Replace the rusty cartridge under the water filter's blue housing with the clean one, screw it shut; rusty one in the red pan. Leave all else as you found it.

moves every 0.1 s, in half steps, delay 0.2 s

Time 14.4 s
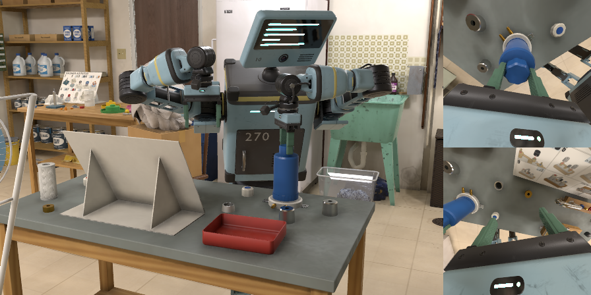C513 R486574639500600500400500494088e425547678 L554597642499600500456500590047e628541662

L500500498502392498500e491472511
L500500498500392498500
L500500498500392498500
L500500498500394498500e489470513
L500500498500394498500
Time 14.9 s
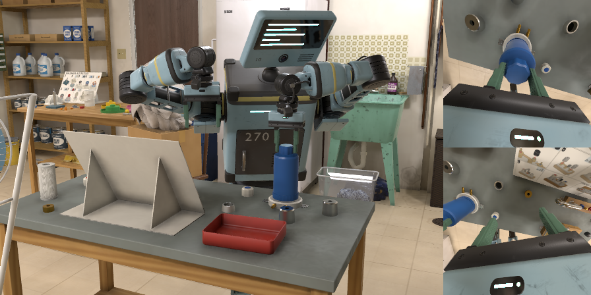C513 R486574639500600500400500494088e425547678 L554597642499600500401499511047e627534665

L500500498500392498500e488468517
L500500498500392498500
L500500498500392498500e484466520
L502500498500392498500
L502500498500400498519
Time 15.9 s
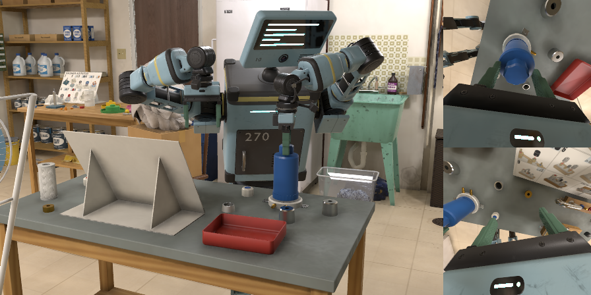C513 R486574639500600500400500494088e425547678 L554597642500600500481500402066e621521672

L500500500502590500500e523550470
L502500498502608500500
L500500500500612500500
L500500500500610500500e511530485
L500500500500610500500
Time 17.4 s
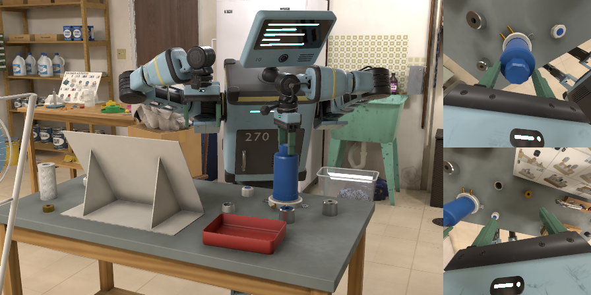C513 R486574639500600500400500494088e425547678 L554597642500600500491500600066e628545660

L500500500500608500500e499518494
L500500500502610500500
L500500500500612500500e499518494
L498500500500610500500
L500500500500610500500
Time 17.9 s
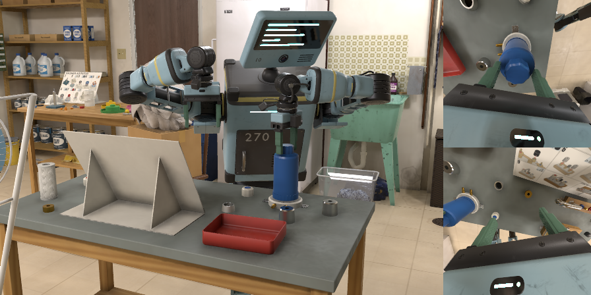C513 R486574639500600500400500494088e425547678 L554597642500600500587500550066e628549659

L500502500502606500467e500516496
L500500500500570500500
L500500500500528500500
L500500500500504500500
L500500500500492500500
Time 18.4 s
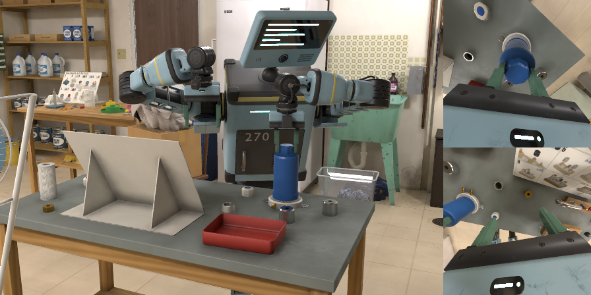C513 R486574639500600500400500494088e425547678 L554597642500600500599500489047e628553658

L500498500500454500500
L500498500500414500500e498482504
L500498500500392500500
L498498500498390500500
L498498500498388500500e499478506
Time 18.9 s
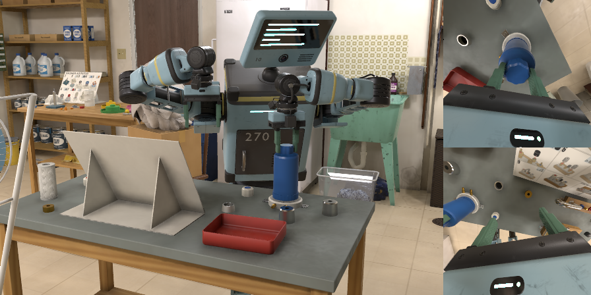C513 R486574639500600500400500494088e425547678 L554597642500600500591500542047e628550659

L498498500498388500500
L498498500498388498500e499474508
L500498500498388498500
L498498500498388498500e495474509
L498498500498390498500
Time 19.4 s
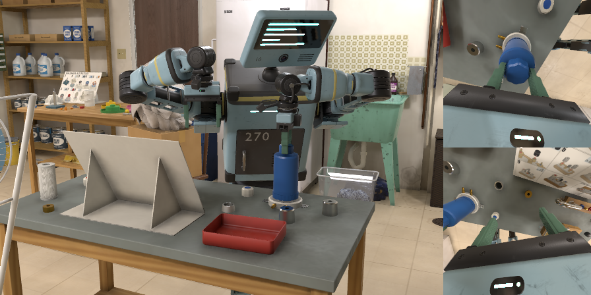C513 R486574639500600500400500494088e425547678 L554597642499600501498499600047e628545660

L498498498498390498500e495470511
L500498498498390498500
L500498498498388498500e493468513
L500498498498388496500
L500500498498388496500
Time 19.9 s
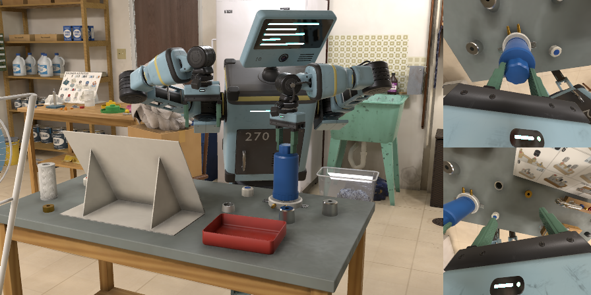C513 R486574639500600500400500494088e425547678 L554597642499600501418498558047e628538663

L500500498500388496500e487468513
L500500498500390496500
L500500498500388496500e484464518
L502500498500388496500
L502500498500388496500e482466518
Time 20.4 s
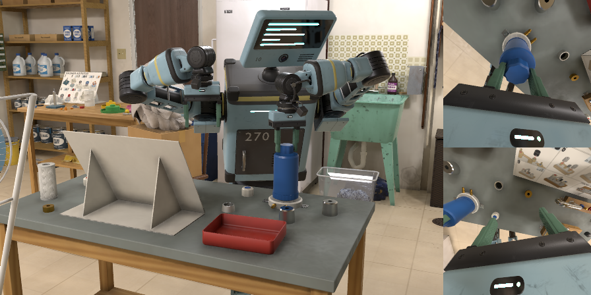C513 R486574639500600500400500494088e425547678 L554596642498600500414498449047e626530667

L502500498502390496500
L502500498502394496500e478464520
L502500498502430496500
L502500498502472496500
hold
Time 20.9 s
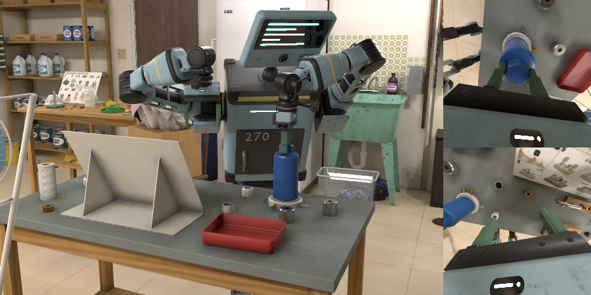C513 R486574639500600500400500494088e425547678 L554596642499600499478499402047e622522672

hold
L500500500500500500500
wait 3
L500500498500500498519
L502500498502500498500
L502500500502504498500
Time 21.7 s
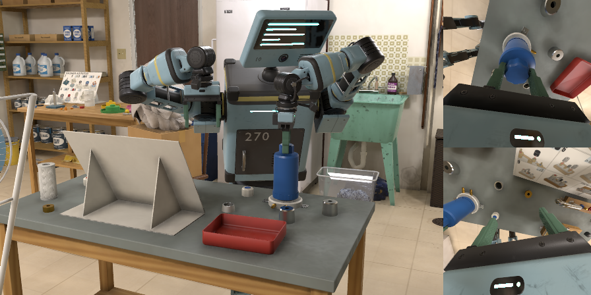C513 R486574639500600500400500494088e425547678 L554596642499600499481499402048e622522672

L500500500500516500500
L500500500500552500500
L500500500502590500500e514528483
L500500500502608500500
L500500500500612500500e512530483
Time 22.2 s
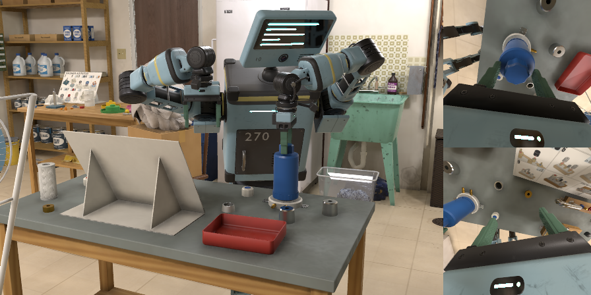C513 R486574639500600500400500494088e425547678 L554596642500600500446500416066e623525669

L500500502500612500500
L500500502502610500500e509528485
L500502500502610500500
L498500500502612500500
L500500500502612500500e505528488
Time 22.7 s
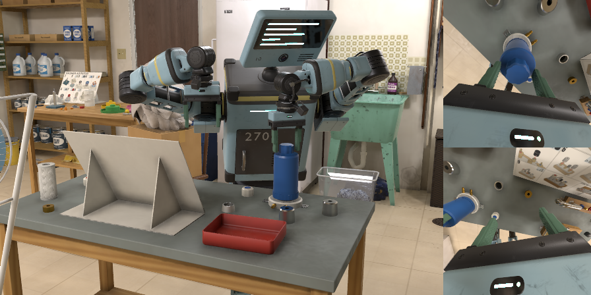C513 R486574639500600500400500494088e425547678 L554596642500600500400500493066e626534665

L500500500500610500500
L500500500500610500500e503522492
L500500500502612500500
L500500500502612500500e499524490
L500500500500610500500
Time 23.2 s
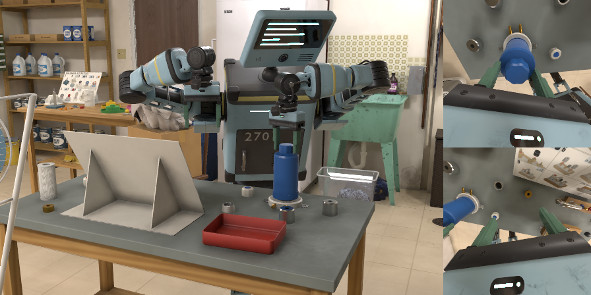C513 R486574639500600500400500494088e425547678 L554596642500600500444500583066e628541662

L500500500500610500500e501522492
L498502500502612500500
L498502500500612500500e501520494
L500502500500610500500
L500498500500612500500e504518496
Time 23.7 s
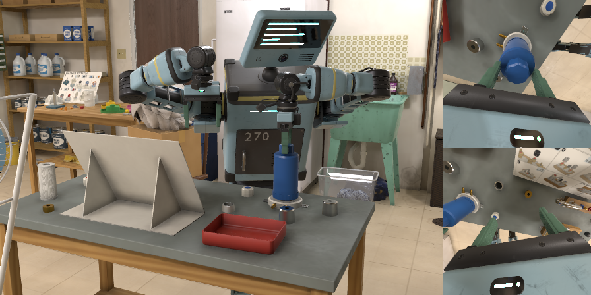C513 R486574639500600500400500494088e425547678 L554596642500600500544500590066e628548659

L500500502502612500500
L500500500502610500500e500514496
L500500500500604500467
L500500500500566500500
L500502500500524500500
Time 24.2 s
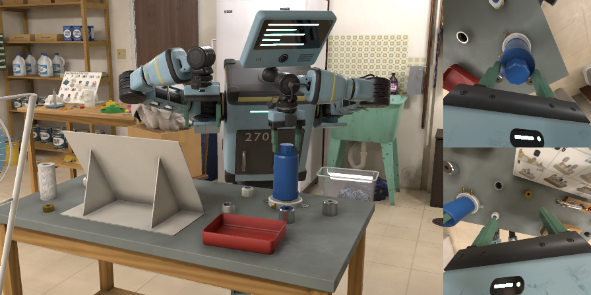C513 R486574639500600500400500494088e425547678 L554596642500600500600500509066e628552658

hold
L498500498500490500500
L498498500500450500500
L500498500498410500500e505482506
L500498498498392500500
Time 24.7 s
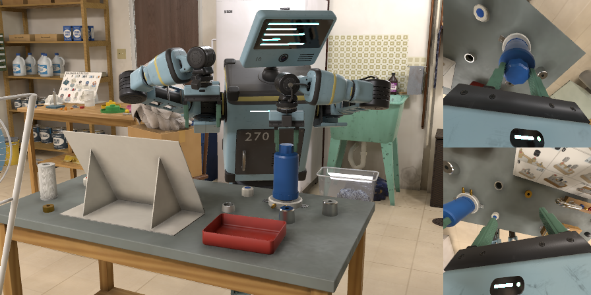C513 R486574639500600500400500494088e425547678 L554596642500600500600500496047e627553658

L500498498498388500500e501478506
L500498498498388500500
L500498498498390498500e501476508
L500498500498390498500
L500498500498388498500e497474508
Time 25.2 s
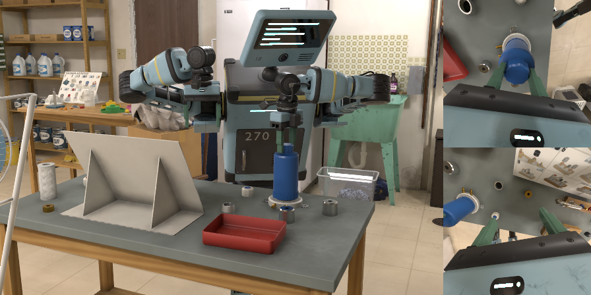C513 R486574639500600500400500494088e425547678 L554596642499600501556500583047e628547660

L500498500498388498500
L500498500498388498500e497470510
L500498500498388496500
L500500500498388496500
L500500500498388496500e493472511
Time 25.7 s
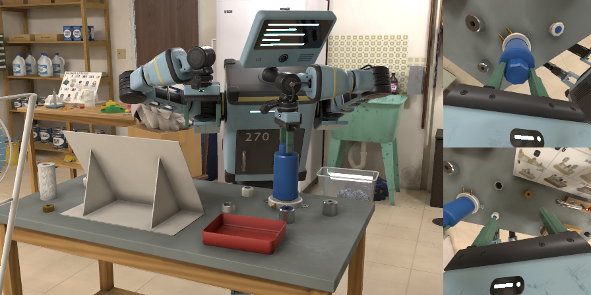C513 R486574639500600500400500494088e425547678 L554596642499600501448499585047e628541662

L500500500498390496500
L500500500500390496500e489464515
L500500500500388496500
L500500500500388496500
L500500500500390496500e485468515
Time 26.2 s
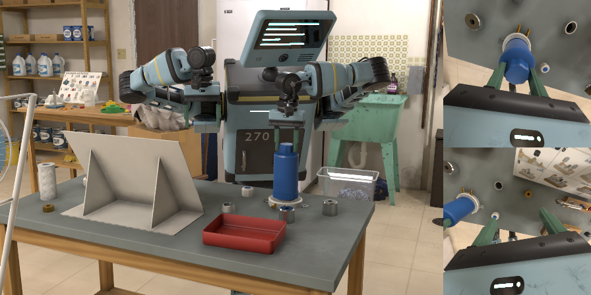C513 R486574639500600500400500494088e425547678 L554596642498600500400498497047e627533665

L500500500500388496500
L500500500500388496500e482466518
L500500500502390496500
L500500500502396498519e478466520
L500500500502432498500
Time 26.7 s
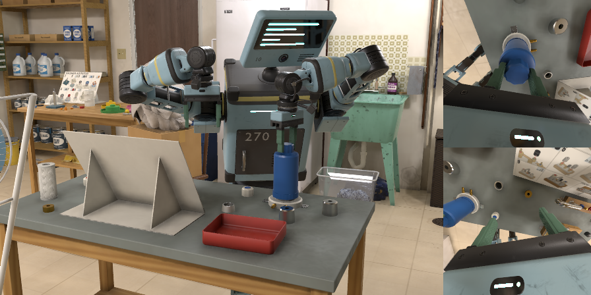C513 R486574639500600500400500494088e425547678 L554596642498600499443499418047e624525670

hold
L500498500500500498500
L502500500500516498500
L500500500500554500500
L500500500502590500500
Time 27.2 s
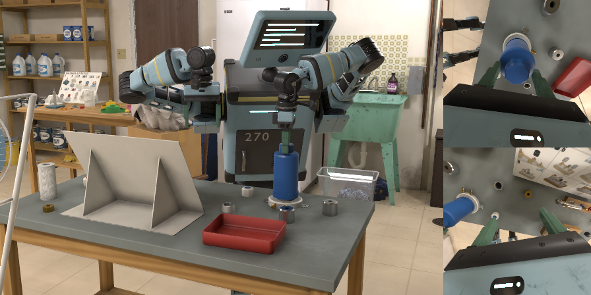C513 R486574639500600500400500494088e425547678 L554596642500600500475500403066e622522671

L500500500502606500500e512530481
L500500498502610500500
L500500500500612500500e511528485
L500502500500612500500
L500500500500610500500
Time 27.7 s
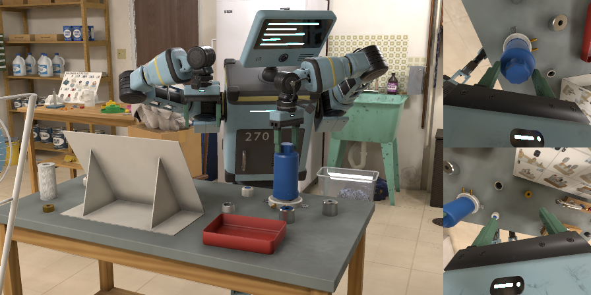C513 R486574639500600500400500494088e425547678 L554596642500600500411500454066e625531666

L500500500502610500500e505526488
L500500500502610500500
L500500500502612500500
L500500500500612500500e505526489
L500500500500610500500
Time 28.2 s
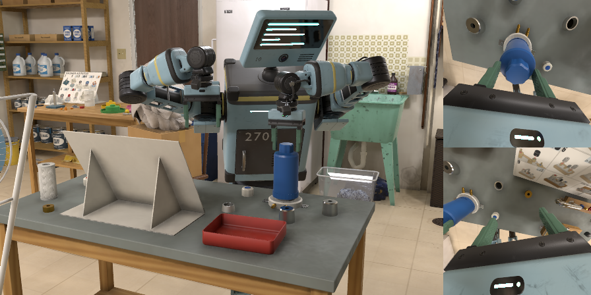C513 R486574639500600500400500494088e425547678 L554596642500600500416500554066e627539663

L500500500500610500500e499520492
L498502500502610500500
L498500500502612500500e499522492
L500500500500612500500
L500500500500610500500e501520494
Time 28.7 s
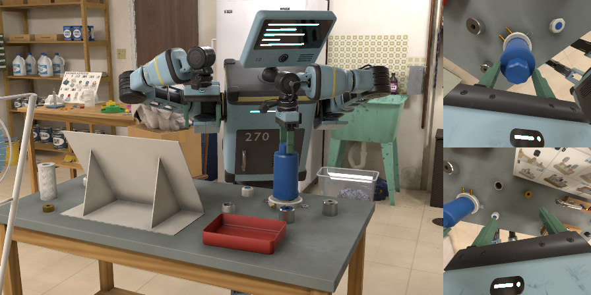C513 R486574639500600500400500494088e425547678 L554596642500600501515499599066e628545660

L500500502500610500500
L500500500500612500500e499520494
L500500500502612500500
L500500500502610500500e500514496
L500500500500602500467
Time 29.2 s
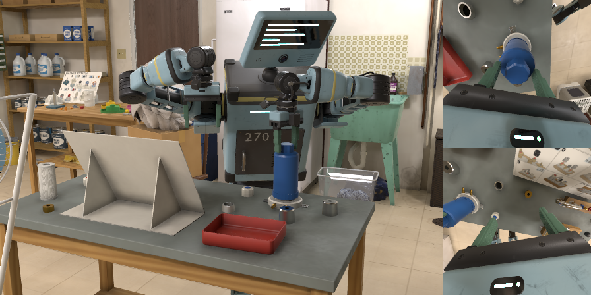C513 R486574639500600500400500494088e425547678 L554596642500600500589500546066e628551658

L500500500500564500500
hold
hold
hold
L498500500500454500500
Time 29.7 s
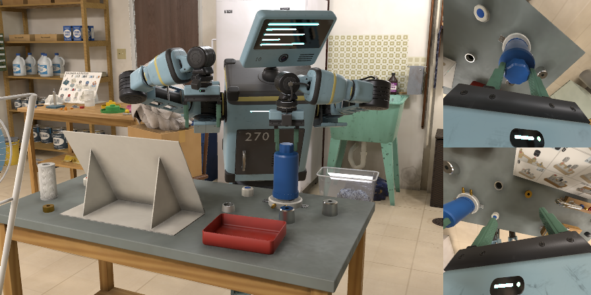C513 R486574639500600500400500494088e425547678 L554596642500600500599500489047e627553658

L498500500498408500500e505482506
L500498500498390500500
L500498498498388500500
L500498498498388500500e503476508
L500498498498390500500
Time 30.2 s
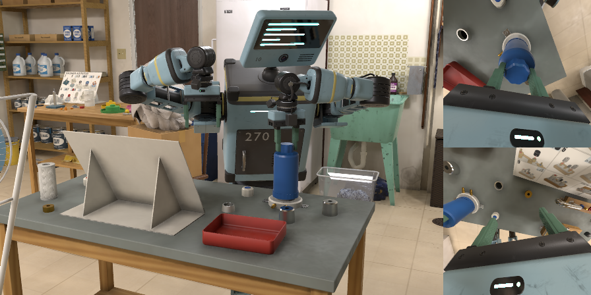C513 R486574639500600500400500494088e425547678 L554596642500600501586500551047e628550659

L500498500498390498500
L500496500498388498500e499474508
L500496500498388498500
L500496500498390498500e497470510
L500496500498390498500
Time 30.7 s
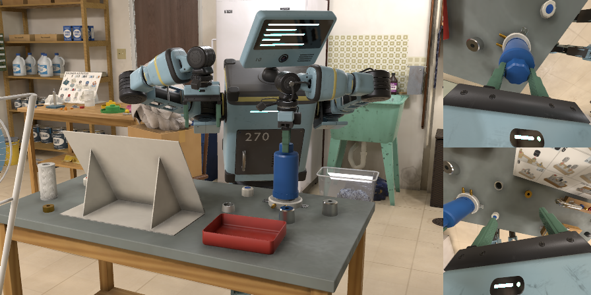C513 R486574639500600500400500494088e425547678 L554595642499600501499499600047e628544661

L500496500498388496500e495468512
L500496500498388496500
L500496500498390496500e491468513
L500496500500390496500
L500494500500388496500e487464515
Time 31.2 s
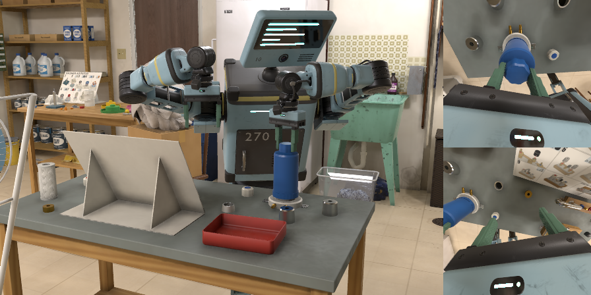C513 R486574639500600500400500494088e425547678 L554595642498600500408498540047e628537664

L500494500500388496500
L500494500500390496500e486464517
L500494500500388496500
L500494500500388496500e482464520
L500494500502390496500
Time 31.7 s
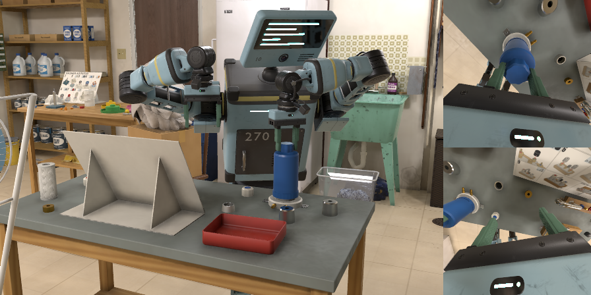C513 R486574639500600500400500494088e425547678 L554595642498600500414498450047e626529668

L500494500502396496500e480464520
L500494500502434498500
L500498500500476498500
hold
hold
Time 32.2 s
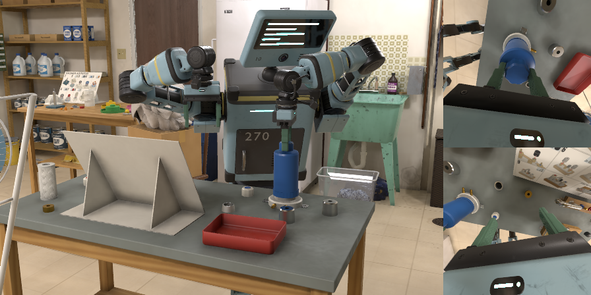C513 R486574639500600500400500494088e425547678 L554594642500600500477500403047e622522671

L500478502
L500454502e509498505
L498426502e511496505
L500410502e506496503
L500396500e501490508
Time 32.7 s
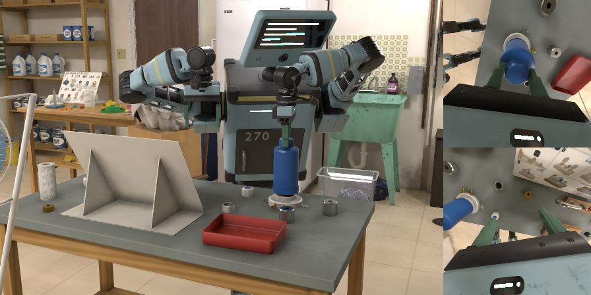C513 R486574639500600500400500494088e425547678 L554586642500600500477500403047e623521672

R502504502 L500396500e493484513
R518506502500502502500 L500406500e488476517
R540512502500504502500 L506422497500500500500e489476517
R562520502500506500500 L523444488e503486514
R581526503500508498500 L544460476
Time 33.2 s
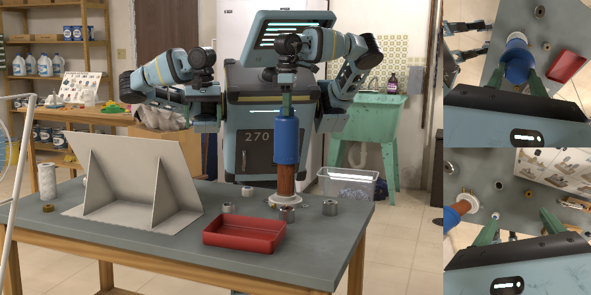C513 R489575640500600500400500495088e427546675 L554562642500600500477500403047e622517676

R591530504500508500500 L571478465
R593530504500508500500 L588490456
R595530505500508500500e565486460 L598500451
R593530506500508498500 L598502451e553518505
R593528506500508498500 L598500453e547516506
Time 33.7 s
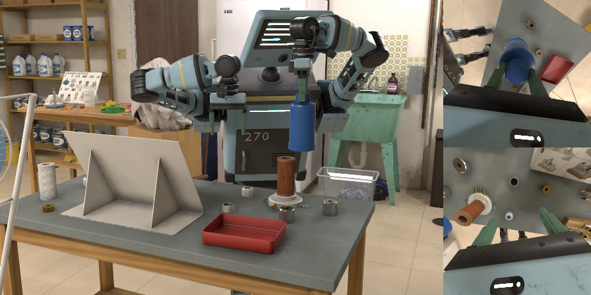C513 R511583641499600500400499503088e442544664 L571554634500600500477500403047e633519677

R593530504500506498500 L596500453500500500500e540516502
R595530503500506500500 L590502454e534518501
R593530504500508500500 L583502458e526516500
R585528506498508498500 L563500468e518512500
R575524505498508498500 L542498480
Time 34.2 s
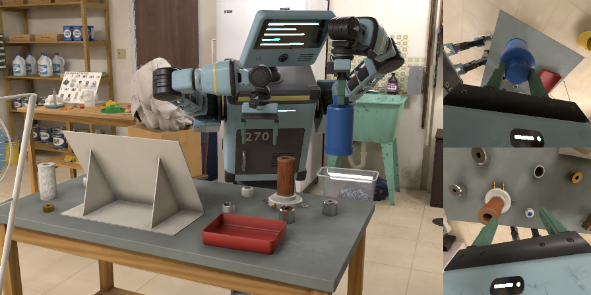C513 R540592642499600501401499510088e464543655 L599555620500600500477500403047e643524678

R556518503500506498500 L521498490
R538514503500504500500
R518506500
R506502499
R500500500500502498500
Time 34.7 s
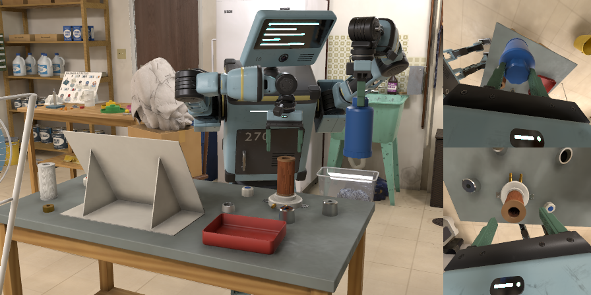C513 R553596643499600500401499515088e477544652 L605555617500600500477500403047e645525678

hold
hold
R500500500
R500504500
R500520500
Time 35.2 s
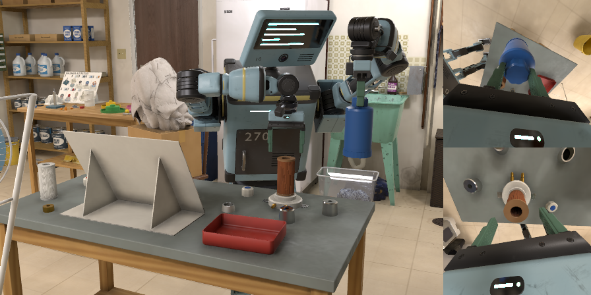C513 R553596643500600500401500516088e477544652 L605555617500600500477500403047e645525678

R502538498
R502554498
R502560500
R500554500
R500538500500498500500
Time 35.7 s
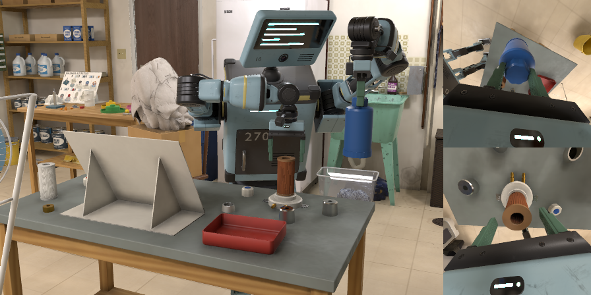C513 R554607643500600500401500516088e477550650 L605555617500600500477500403047e645525678

R500518500
R500506500
hold
R498500500500500500460
R500500500500500500460
R500500500500500500460
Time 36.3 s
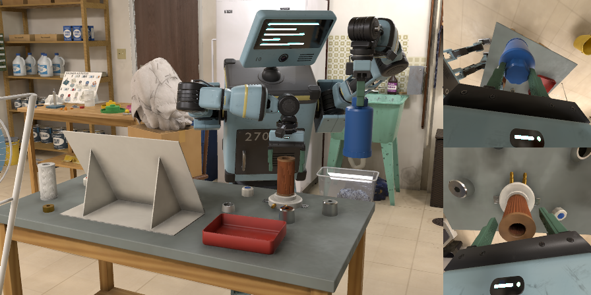C513 R554612643500600500401500516088e477553649 L605555617500600500477500403047e645525678

R500500502500500500471
hold
hold
hold
hold
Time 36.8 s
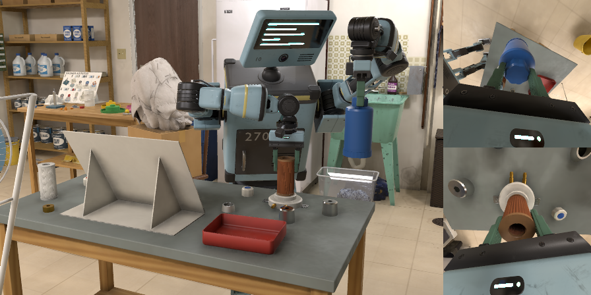C513 R554612643500600500401500516055e477553649 L605555617500600500477500403047e645525678

R500480500
R500460498e499476506
R497448494e499470508
R491448487e491474509
R477458468
R461470449
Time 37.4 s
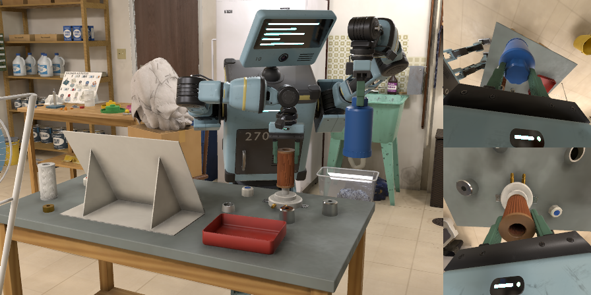C513 R553603641500600500401500515055e476547651 L605555617500600500477500403047e645525678

R450484432
R441496423
R438502417
R438504415
R438502417
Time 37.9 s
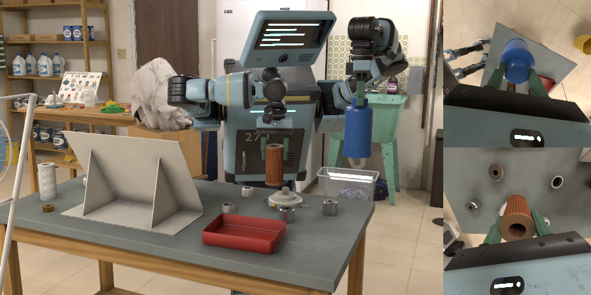C513 R539599623500600501401500515055e468549652 L605555617500600500477500403047e645525678

R436502417e488504501
R436502417498502502500
R438502417
R438506417
R440504417
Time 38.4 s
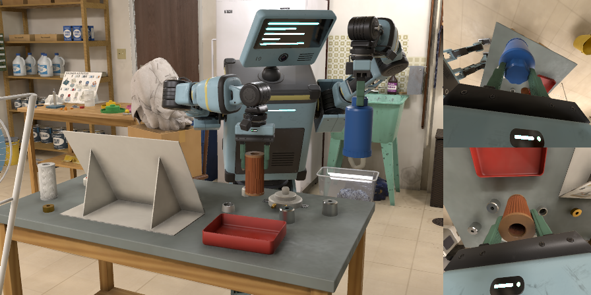C513 R522600600500600500401500516055e466552651 L605555617500600500477500403047e645525678

R445512425
R454522436
R468532455
R484534475
R493524491
